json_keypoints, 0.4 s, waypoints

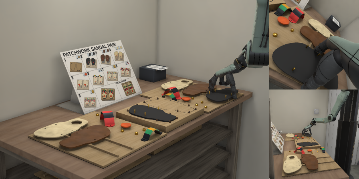R 112 -565 29, 1 -1 -100, 78 -62 1, 115, tips 20 -12 148, 30 124 150, 8 122 150, -14 49 79. Base. Camera 492 1506 673, 3 -96 -29, -100 -3 1
{"arm": {"points": [110.7, -563.6, 149.3, 58.7, -522.9, 28.4, 164.8, -606.6, 30.2], "thumb": [19.6, -12.0, 147.5], "index": [30.4, 123.7, 149.6], "middle": [8.1, 122.3, 149.5], "ring": [-13.5, 48.5, 79.5]}, "base": [0.0, 0.0, 0.000]}

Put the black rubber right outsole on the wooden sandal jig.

{"arm": {"points": [110.7, -563.7, 148.2, 66.9, -529.5, 27.7, 155.6, -599.5, 28.6], "thumb": [19.6, 10.5, 151.8], "index": [30.4, 115.0, 152.9], "middle": [8.1, 113.5, 151.0], "ring": [-13.5, 48.6, 74.1]}}
